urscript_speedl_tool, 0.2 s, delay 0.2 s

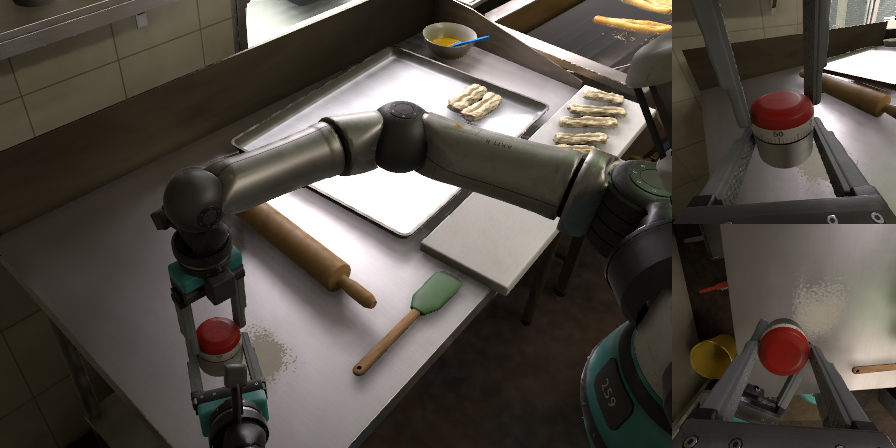R -145 698 560, 0 100 1, 77 0 64, 61. L -145 737 564, -28 21 94, 96 0 29, 61. Camera 843, 1 67 74, 100 -2 0

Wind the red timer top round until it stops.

speedl(in_tool([0.000, -0.001, -0.001, -0.02, -0.01, 2.04]), a=5) # right
rq_move(115) # right
speedl(in_tool([0.000, -0.001, -0.003, 0.18, 0.01, -0.02]), a=5) # left
rq_move(115) # left
